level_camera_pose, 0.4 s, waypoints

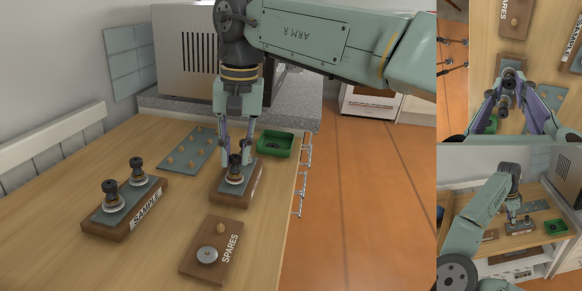R 36 275 471, 0 100 0, -99 0 15, 24. Camera 369, 0 48 88, 100 -1 0
R509569368500600500401500515024

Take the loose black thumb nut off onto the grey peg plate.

R509568368500600500407500464020
